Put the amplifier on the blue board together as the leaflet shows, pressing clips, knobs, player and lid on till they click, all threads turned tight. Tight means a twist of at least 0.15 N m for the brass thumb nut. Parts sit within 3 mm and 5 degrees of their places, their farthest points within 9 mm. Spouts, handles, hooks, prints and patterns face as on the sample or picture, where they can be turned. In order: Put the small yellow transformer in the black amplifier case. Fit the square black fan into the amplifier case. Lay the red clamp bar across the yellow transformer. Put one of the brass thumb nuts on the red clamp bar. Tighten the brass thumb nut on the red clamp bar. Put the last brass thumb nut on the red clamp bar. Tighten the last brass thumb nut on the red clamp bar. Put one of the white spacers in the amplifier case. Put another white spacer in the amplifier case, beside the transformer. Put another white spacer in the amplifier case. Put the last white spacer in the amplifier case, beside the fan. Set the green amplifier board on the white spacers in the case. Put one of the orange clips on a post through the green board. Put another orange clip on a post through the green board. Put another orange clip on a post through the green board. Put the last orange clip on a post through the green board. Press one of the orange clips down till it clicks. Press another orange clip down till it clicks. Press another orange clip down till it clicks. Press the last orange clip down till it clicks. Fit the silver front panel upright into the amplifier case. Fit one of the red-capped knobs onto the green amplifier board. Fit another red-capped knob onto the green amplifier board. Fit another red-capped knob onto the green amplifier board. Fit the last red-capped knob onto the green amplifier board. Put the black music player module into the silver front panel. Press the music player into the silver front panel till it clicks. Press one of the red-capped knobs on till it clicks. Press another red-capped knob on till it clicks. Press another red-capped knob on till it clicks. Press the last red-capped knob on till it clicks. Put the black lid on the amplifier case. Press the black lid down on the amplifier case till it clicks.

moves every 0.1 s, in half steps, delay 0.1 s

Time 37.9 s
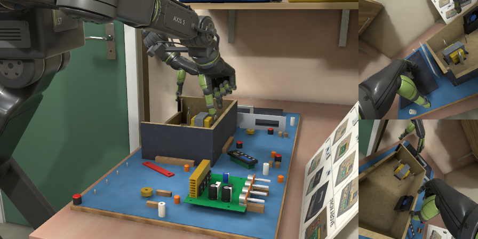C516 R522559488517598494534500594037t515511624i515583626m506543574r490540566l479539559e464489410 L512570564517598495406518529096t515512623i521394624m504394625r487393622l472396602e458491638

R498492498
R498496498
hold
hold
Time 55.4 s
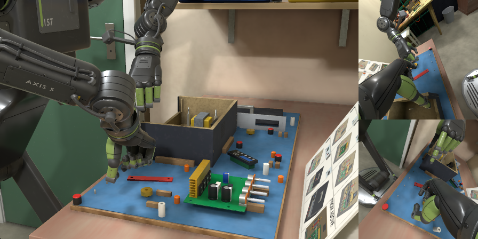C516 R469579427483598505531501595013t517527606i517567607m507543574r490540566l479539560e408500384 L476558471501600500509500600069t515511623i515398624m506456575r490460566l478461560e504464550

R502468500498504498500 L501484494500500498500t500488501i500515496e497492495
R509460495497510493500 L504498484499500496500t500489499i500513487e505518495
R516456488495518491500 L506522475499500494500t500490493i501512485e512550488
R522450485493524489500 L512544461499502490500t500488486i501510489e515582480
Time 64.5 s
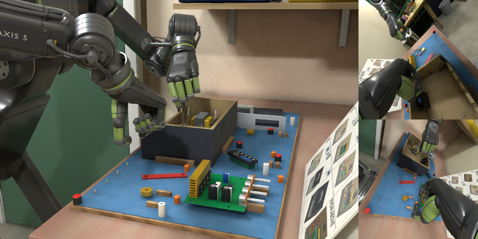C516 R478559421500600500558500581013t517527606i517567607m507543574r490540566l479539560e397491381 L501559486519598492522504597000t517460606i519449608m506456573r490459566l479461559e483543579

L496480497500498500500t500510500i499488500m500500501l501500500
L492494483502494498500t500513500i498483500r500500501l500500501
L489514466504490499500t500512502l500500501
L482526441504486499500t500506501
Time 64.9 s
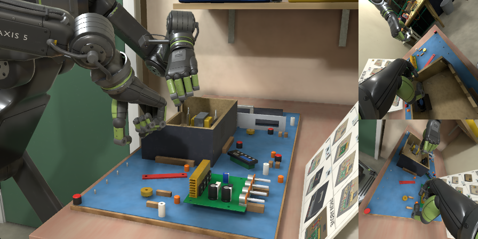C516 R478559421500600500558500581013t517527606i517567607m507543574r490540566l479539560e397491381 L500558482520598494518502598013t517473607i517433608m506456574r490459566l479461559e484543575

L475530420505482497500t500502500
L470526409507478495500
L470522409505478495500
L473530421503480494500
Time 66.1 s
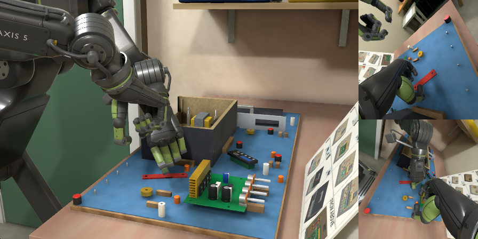C516 R478559421500600500558500581013t517527606i517567607m507543574r490540566l479539560e397491381 L492585452524597506492495600016t517475607i517431608m506456574r490459566l479461560e473552547

hold
L500504502
L502514502
L499524504498498500500
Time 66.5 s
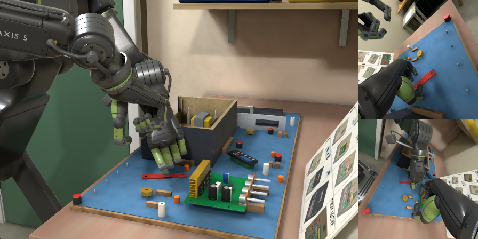C516 R478559421500600500558500581013t517527606i517567607m507543574r490540566l479539560e397491381 L492586452524597506492495600016t517475607i517431608m506456574r490459566l479461560e472552547

L499526504
L500520502
L500512502
hold
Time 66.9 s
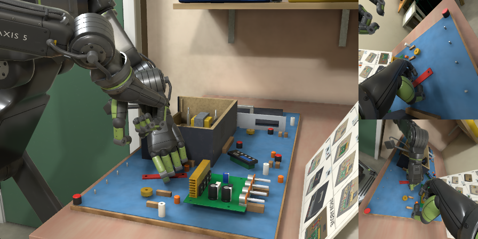C516 R478559421500600500558500581013t517527606i517567607m507543574r490540566l479539560e397491381 L492590452524597505491497600015t517475607i517433606m506456574r490459566l479461560e471553548

Lt500495500i500503502
hold
Li500503502
Lt500497500i500504501
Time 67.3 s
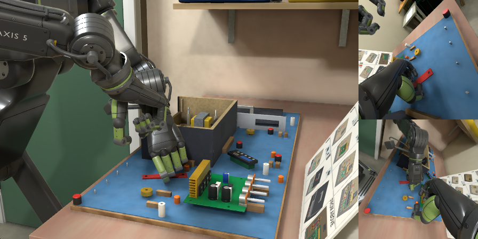C516 R478559421500600500558500581013t517527606i517567607m507543574r490540566l479539560e397491381 L493590451524597505491498600010t517471607i518435607m506456574r490459566l479461560e471553548

Lt500503500
Li500504501
hold
hold
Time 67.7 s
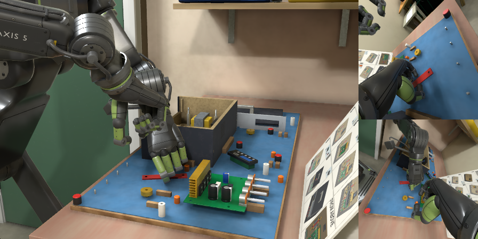C516 R478559421500600500558500581013t517527606i517567607m507543574r490540566l479539560e397491381 L493590451524597504491498600012t517473607i518436607m506456574r490459566l479461560e471553548

Li501504501
Lt500499499i500501500
Lt500496499i500503499m500500499r500500499l500500499
Lt501494498i501505498m500500497r500500497l501500497
Lt500494498i501506498
Li501505499m500500497r500500497l501499497
Li500504500m500500497r500500497l501500497
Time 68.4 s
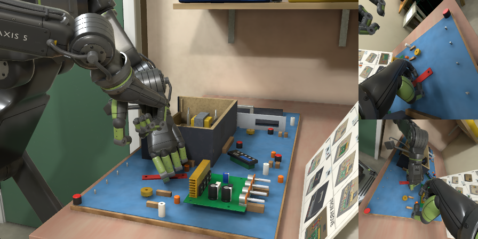C516 R478559421500600500558500581013t517527606i517567607m507543574r490540566l479539560e397491381 L493590451524597505491498600006t518468605i518438605m506456571r490459563l479461557e471553548

Lt500498500m500500497l500500498
Li501505500m500500497r500500497l500500498
Lt501497499i501506499m500500497l500500498
Lm500500497r499500497l500499498
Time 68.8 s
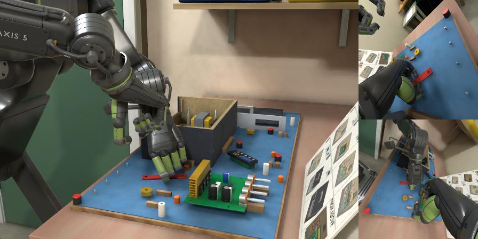C516 R478559421500600500558500581013t517527606i517567607m507543574r490540566l479539560e397491381 L492590451524597504491498600005t517467605i518438606m507456567r491460560l479460554e471553548

Lt501496499i501506499m500500497l500499498
Lm500500497r500499498
Lm500499498l500499499
L499508510i501507498r500499499
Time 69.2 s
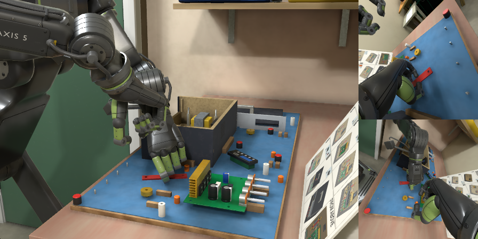C516 R478559421500600500558500581013t517527606i517567607m507543574r490540566l479539560e397491381 L492590451524597504491498600005t518467605i518438607m507456564r490459557l479459552e471553548

L499504510
L499498508
L499490506r500499499
L499484504
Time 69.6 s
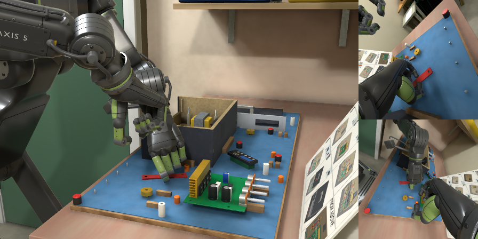C516 R478559421500600500558500581013t517527606i517567607m507543574r490540566l479539560e397491381 L492589452524597506491496600006t518468606i518439607m507455563r490458556l478459551e471553548

L498478502t500496498i501504499r500499499
L498478502t499498498i500502499m500500501r500499501
L500478502m500500502r500500502l500500501
L500482502t499498499m500501503l500501502
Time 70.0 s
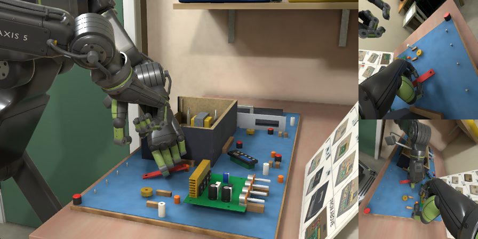C516 R478559421500600500558500581013t517527606i517567607m507543574r490540566l479539560e397491381 L492585452524597506491496600005t518468606i518439608m507455564r490457557l478459551e472552547

L500488502i501503499r500501502
L500492502t500498499i501504498m500500501
Lt500497498i501505498m500500499r499500500l501499500
Lt500496498m500499498r499499498l501499499
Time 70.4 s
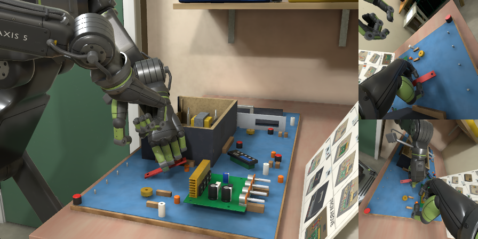C516 R478559421500600500558500581013t517527606i517567607m507543574r490540566l479539560e397491381 L492584452524597506491496600005t518468606i518439608m507456566r490458559l478459553e473552547

L498498502i501506497
Lt501495497m500499498r500499498l500499499
Ll500500499
Ll500500499
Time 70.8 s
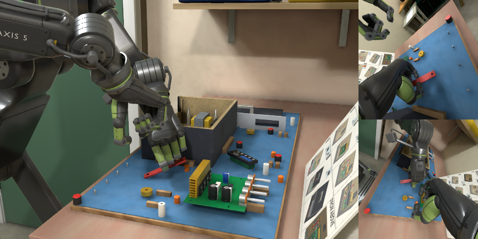C516 R478559421500600500558500581013t517527606i517567607m507543574r490540566l479539560e397491381 L492584452524597506491496600006t518468606i518439608m507455563r490457557l478458552e473552547

Lt500495497
L498498502
hold
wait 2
L500502502
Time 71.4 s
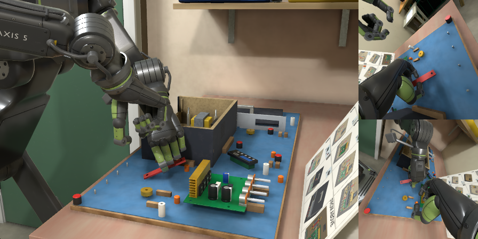C516 R478559421500600500558500581013t517527606i517567607m507543574r490540566l479539560e397491381 L492584452524597506491496600006t518468606i518439608m507455563r490457556l478458551e473552547

L500506502
L498514502500502498500
L498518500
L498520500500502502500
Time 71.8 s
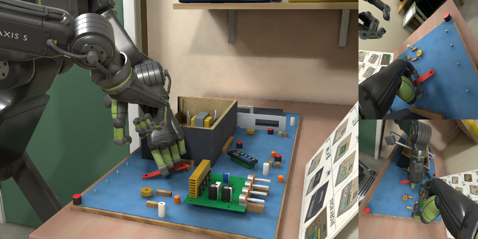C516 R478559421500600500558500581013t517527606i517567607m507543574r490540566l479539560e397491381 L492587452525597506492496600006t518468606i518439608m507455563r490457556l478458551e472552547

L496518497499500506500
L493510493499498510500
L489502490496498514500
L487504490495498518500
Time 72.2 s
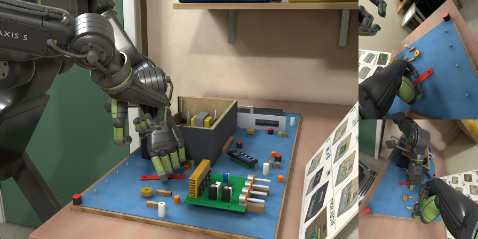C516 R478559421500600500558500581013t517527606i517567607m507543574r490540566l479539560e397491381 L491589450518598505492497600006t518468606i518439607m507455563r490457556l478458551e471552546

L485504490495496520500
L485504490495496518500
L485502490495496518500
L489502494496498514500
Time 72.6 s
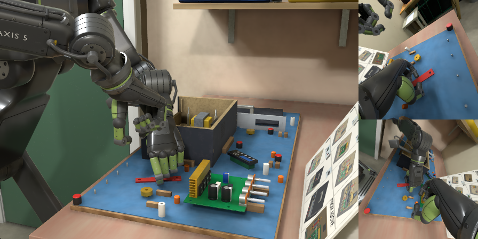C516 R478559421500600500558500581013t517527606i517567607m507543574r490540566l479539560e397491381 L488590447505600501489499599006t518468606i518439607m507455563r490457556l478458551e470553544

L492504497497498508500
L494504499499498504500
hold
hold
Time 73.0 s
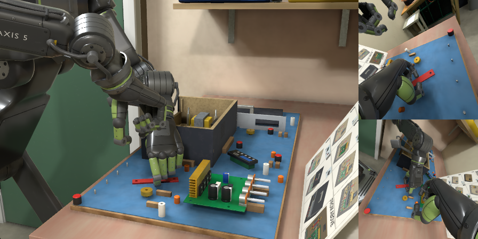C516 R478559421500600500558500581013t517527606i517567607m507543574r490540566l479539560e397491381 L487590446501600500488500599006t518468606i518439607m507455563r490457556l478458551e470553544

hold
L499506504t500497499i501505498
Lt500499500i500501500m500502511r500503510l501503509
Lt500497499i500503499m500502510r500503508l501502507
Lt500495498i500504498m500500503r500501503l501500502
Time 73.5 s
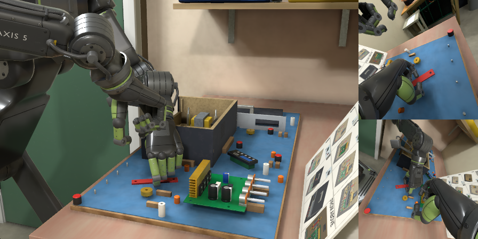C516 R478559421500600500558500581013t517527606i517567607m507543574r490540566l479539560e397491381 L487590446501600500488500599005t518468606i518439607m507457569r490460562l479461556e469553543

L499502504m500500497r500500497l501499497
L499498504
L501492504m500500497r500500497l500500498
L501484504
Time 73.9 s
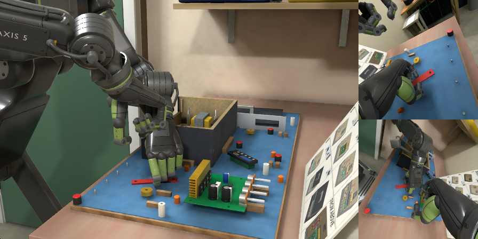C516 R478559421500600500558500581013t517527606i517567607m507543574r490540566l479539560e397491381 L487590446501600500488500599005t518467606i518439607m507457569r490460561l479460555e470553544

L499476504m500500497r500499497l500500498
L498474502
L498476502m500500497r500499498l500499498
L498478502
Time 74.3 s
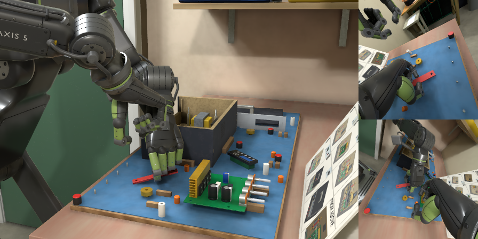C516 R478559421500600500558500581013t517527606i517567607m507543574r490540566l479539560e397491381 L487586446501600500488500599005t518467606i518439607m507457565r490459558l479460553e471552543

L500482502
L500488502m500498499r500499499l500499499
L500492502t500496499i501504499
Lt500498499i500503499m500500501r500499500l500500501
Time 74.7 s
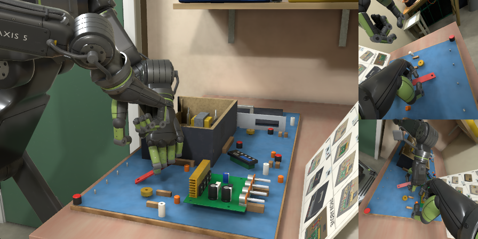C516 R478559421500600500558500581013t517527606i517567607m507543574r490540566l479539560e397491381 L487583446501600500488500599005t518467606i518439607m507455563r490458556l478458551e471551543

Li500502499m500501503r500500502l501501502
Lm500501504r500500503l501501503
hold
L498502502
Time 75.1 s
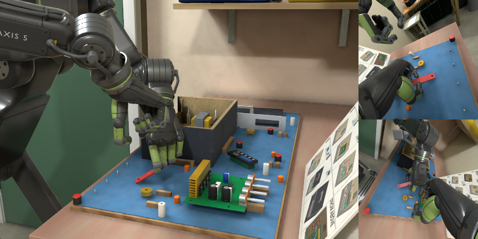C516 R478559421500600500558500581013t517527606i517567607m507543574r490540566l479539560e397491381 L487583446501600500488500599005t518468606i518439608m507456566r490458559l479459553e471551543

L498506502
L498512502
L499518504
L499522504
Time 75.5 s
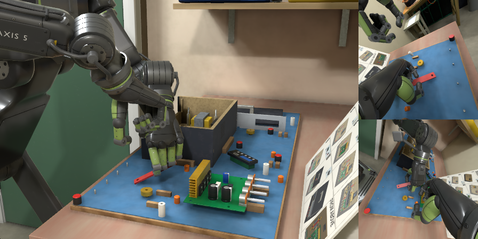C516 R478559421500600500558500581013t517527606i517567607m507543574r490540566l479539560e397491381 L487585446501600501488500599005t518467606i518439608m507456567r490458559l479459554e471552543

L500522502
L498516502
L498510502m500500501r500501501
Lt500499500i500501500m500500501r500501500
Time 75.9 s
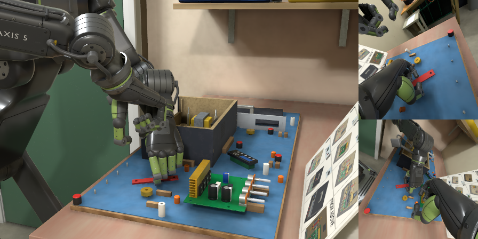C516 R478559421500600500558500581013t517527606i517567607m507543574r490540566l479539560e397491381 L487590446501600500488500599005t518467606i518439608m507456567r490458559l479459554e469553544

Lt500501500i500499500m500500499r500499500
Lt500504500i500497500m500500499r500499499
Lt500505501i499495500
Lt500504500m500500501r500501500
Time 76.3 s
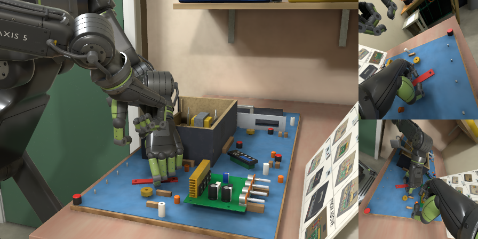C516 R478559421500600500558500581013t517527606i517567607m507543574r490540566l479539560e397491381 L487590446501600500488500599010t518471606i518436607m507456567r490458559l479459554e469553544

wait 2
Li500498500
L496498501r500499500
L490498501
L490502501i500500501
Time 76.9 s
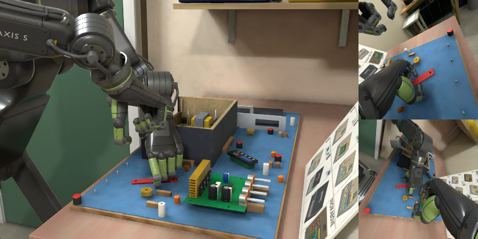C516 R478559421500600500558500581013t517527606i517567607m507543574r490540566l479539560e397491381 L486590446501600500488500599013t518473606i517433607m507456568r491458560l479459554e469553544

L496504501
L497504504
hold
Lt500495500i500504501m500500507r499502506l500502506
hold
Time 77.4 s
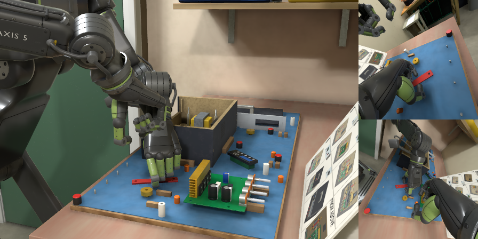C516 R478559421500600500558500581013t517527606i517567607m507543574r490540566l479539560e397491381 L486590446501600500488500599012t518472606i517434607m507456570r490459561l479460556e469553544

Li500504501
Li501505500
Lt500499500
Lt500498500i501505500
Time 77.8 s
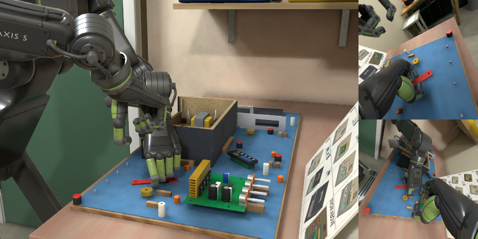C516 R478559421500600500558500581013t517527606i517567607m507543574r490540566l479539560e397491381 L486590446501600500488500599005t518468606i518438607m507456574r490460566l478461560e469553544

Lt500503500
Lt500501500i500501500
Lt500498499i500502499m500500498r500500499l501499498
Lt500496499i500503499m500500497r500500497l501500497
Lm500500497l501500497
Lm500500497r500500497l500500497
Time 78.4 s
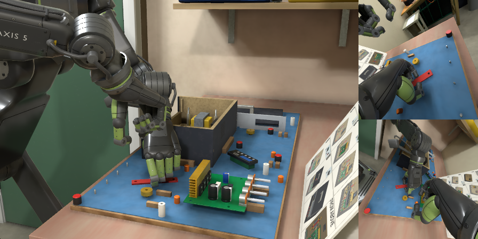C516 R478559421500600500558500581013t517527606i517567607m507543574r490540566l479539560e397491381 L485590446501600500488500599005t517468606i518439607m507456572r490460563l479461557e469553544

Li501504499m500500497r500500497
Lm500500497r500499498l500499498
Lm500500497r500499498
hold
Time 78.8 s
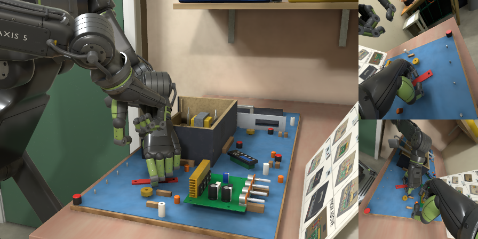C516 R478559421500600500558500581013t517527606i517567607m507543574r490540566l479539560e397491381 L486590446501600500488500599005t517467606i518439607m507456567r490459560l478460555e469553544

L499502506
L499498506
L499492504
L499484504
L500476502t501495498i501505498m500500499r500499499l500499499
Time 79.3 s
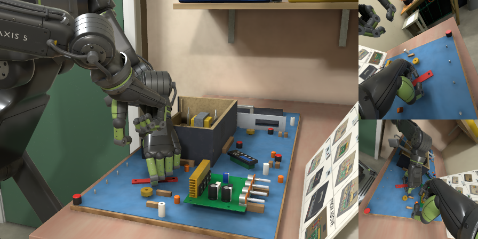C516 R478559421500600500558500581013t517527606i517567607m507543574r490540566l479539560e397491381 L485589446501600500488500599005t517468606i519439608m507456567r490459560l478460554e469553544

L500476502
L498476500t501494498i501506498m500500497r500499498l501499498
L498478502
L500482502m500499498r500499498l500499498
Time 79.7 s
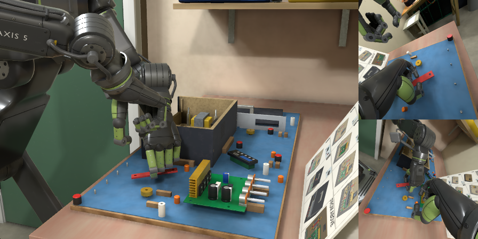C516 R478559421500600500558500581013t517527606i517567607m507543574r490540566l479539560e397491381 L485584446501600500488500599005t518468607i519440608m507456564r490458558l479459552e470552543

L500488502
L500492502
hold
hold
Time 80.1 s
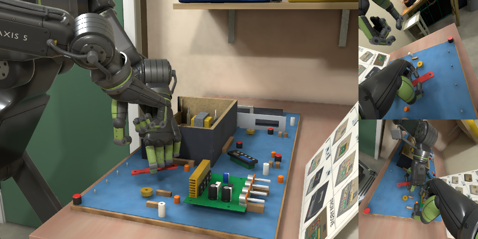C516 R478559421500600500558500581013t517527606i517567607m507543574r490540566l479539560e397491381 L486583446501600500488500599005t518468607i519440608m507455563r490457557l478458551e471552543

hold
L498488502
L497474504
L495460505498502500500
L494450511496504497500
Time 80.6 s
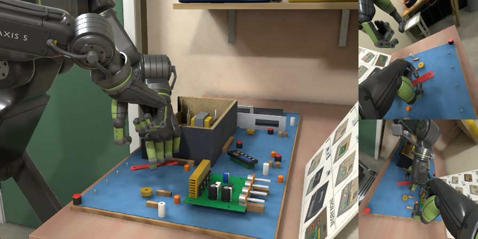C516 R478559421500600500558500581013t517527606i517567607m507543574r490540566l479539560e397491381 L485578446501600500489500599005t518468607i519440608m507455563r490457557l478458551e472551543

L489442523493506495500
L485440532491508495500
L484446542491512495500
L485454550493514495500
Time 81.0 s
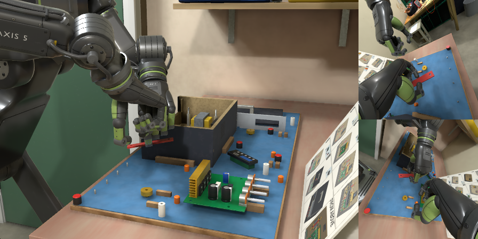C516 R478559421500600500558500581013t517527606i517567607m507543574r490540566l479539560e397491381 L483566452506600493495507600005t518468607i519440608m507455563r490457557l478458551e474551548

L492464559498514500500
L501470567501512504500e529486553
L513474579503512507500e533480563
L524480590505512507500
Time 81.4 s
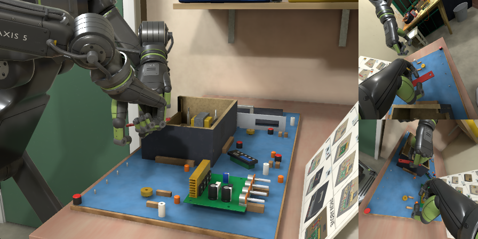C516 R478559421500600500558500581013t517527606i517567607m507543574r490540566l479539560e397491381 L482560466504600493505507600005t518468607i519440608m507455563r490457557l478458551e479549560

L531486597505512509500
L535490598505512509500
L539492596503512508500
L541494595503510508500
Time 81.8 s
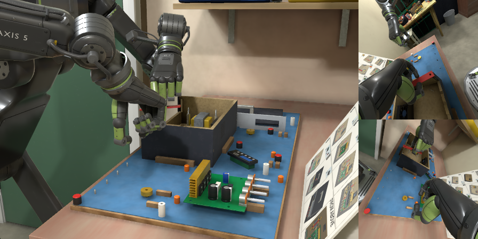C516 R478559421500600500558500581013t517527606i517567607m507543574r490540566l479539560e397491381 L489558487497600495513505599005t518468607i519440608m507455563r490457557l478458551e482545578

L545498595503510508500
L547500596503512507500
L547502594503512507500
L546506589505512507500
